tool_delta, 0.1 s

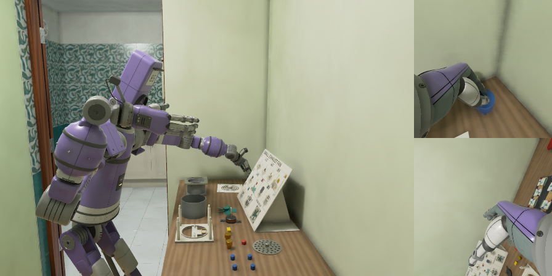R -78 76 877, 61 -2 79, 74 36 -57, 96, tips 15 -12 123, 21 106 124, 4 106 125, -13 107 122. L 271 534 1857, 53 84 -8, -16 0 -99, 2, tips 15 -34 125, 16 -57 126, 6 -43 74, -10 -40 66. Base. Camera 1455, 0 16 99, 100 1 0

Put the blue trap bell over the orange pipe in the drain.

R500500500 L500500500500500500498t501487496i502512496m500500497r500500497 B500500500
